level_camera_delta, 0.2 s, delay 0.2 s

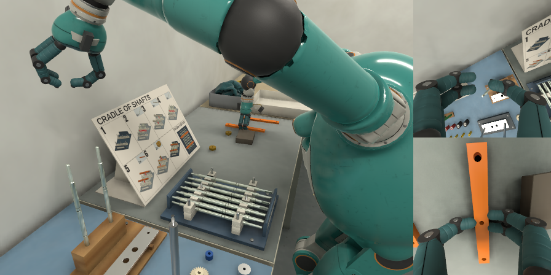R 197 552 1245, 0 100 1, -38 1 -93, 16, tips 0 -18 129, 12 16 130, -12 16 130. L -281 143 532, -51 86 10, 71 35 61, 19, tips 0 18 129, 12 -17 131, -12 -17 130. Base. Camera 554, 0 43 90, 100 -1 0

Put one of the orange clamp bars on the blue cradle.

R491453476500507500485t500518489i500484492m500484492 L500500500500500500501t500500500i500500500m500500500 B500500500
